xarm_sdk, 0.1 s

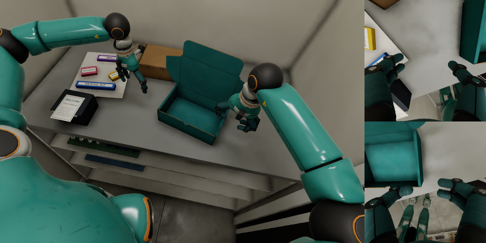R 553 -34 152, 12 12 -99, 25 -97 -8, 44, tips 0 -31 130, 12 30 131, -12 30 131. L 460 358 114, 6 -3 -100, 4 -100 3, 91, tips 0 57 146, 12 -51 147, -12 -51 147. Base. Camera 156 -113 667, 45 32 -83, 66 -75 7
right.set_servo_cartesian([552.9, -33.8, 152.2, -175.1, -8.5, 13.6])
right.set_gripper_position(296)
right.move_thumb(0.0, -31.1, 129.7)
right.move_index(11.5, 30.3, 130.9)
right.move_middle(-11.5, 29.7, 130.8)
left.set_servo_cartesian([459.5, 358.4, 114.3, 178.1, -3.5, 2.5])
left.set_gripper_position(613)
left.move_thumb(0.0, 56.7, 145.6)
left.move_index(11.5, -51.4, 146.8)
left.move_middle(-11.5, -51.3, 146.8)
base.move(0.0, 0.0, 0.0)

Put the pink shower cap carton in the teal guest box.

right.set_servo_cartesian([552.8, -33.4, 151.6, -175.1, -8.5, 13.6])
right.move_thumb(0.0, -31.0, 129.7)
right.move_index(11.5, 30.4, 130.8)
right.move_middle(-11.5, 30.3, 130.7)
left.set_servo_cartesian([452.3, 407.2, 114.4, 179.0, -1.5, -3.4])
left.set_gripper_position(516)
left.move_thumb(0.0, 49.7, 145.6)
left.move_index(11.5, -43.5, 146.8)
left.move_middle(-11.5, -43.4, 146.8)
